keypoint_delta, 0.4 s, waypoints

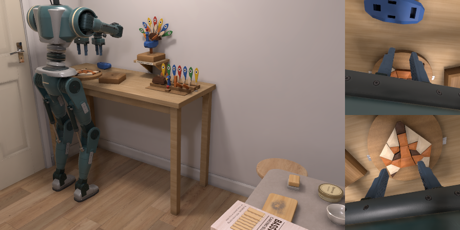R -667 466 2492, -1 100 0, -84 -1 54, 60. L -582 502 2666, 0 100 0, 76 0 -65, 31. Base. Camera 643, 0 36 93, 100 0 0

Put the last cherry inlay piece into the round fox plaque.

R547421508501499499501500499 L500500500 B500500500
